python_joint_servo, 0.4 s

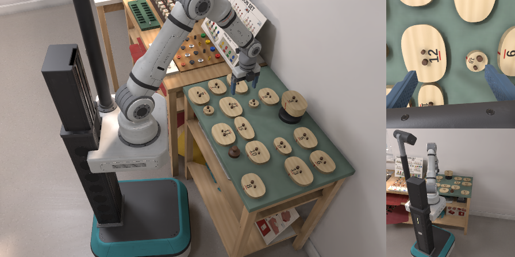R joints -26 32 110 0 38 -83, 511 223 108, 1 0 -100, 94 34 1, 95. Torso joints 486. Base. Camera 182 -898 1156, 6 65 -76, 100 -8 1
arm.servo_j([-0.461, 0.551, 1.922, -0.007, 0.660, -1.451])
arm.gripper.move(0.095)
torso.move(0.486)
base.move(0.000, 0.000, 0.000)

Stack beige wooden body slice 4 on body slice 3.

arm.servo_j([-0.630, 0.485, 2.131, -0.004, 0.519, -1.300])
